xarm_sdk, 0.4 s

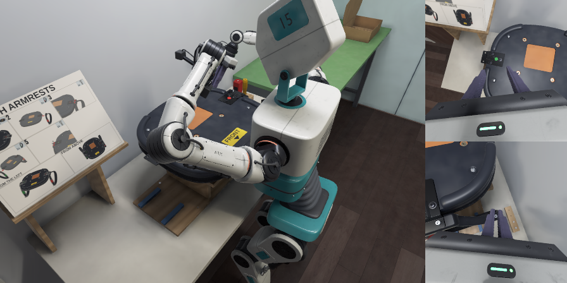R 566 -308 275, 26 43 -87, 86 -51 0, 10. L 368 196 473, 43 12 -89, 26 -97 0, 61. Base. Camera -170 805 1057, 42 -62 -66, -84 -54 -3
right.set_servo_cartesian([566.3, -308.1, 274.5, 179.8, -29.8, 59.1])
right.set_gripper_position(64)
left.set_servo_cartesian([367.8, 196.4, 473.0, -179.8, -26.7, 14.8])
left.set_gripper_position(405)
base.move(0.0, 0.0, 0.0)

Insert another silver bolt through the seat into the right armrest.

right.set_servo_cartesian([506.8, -303.1, 338.8, 179.4, -28.5, 63.1])
right.set_gripper_position(0)
left.set_servo_cartesian([367.7, 196.5, 473.3, -179.8, -26.7, 14.8])
base.move(-0.1, 0.0, 0.0)
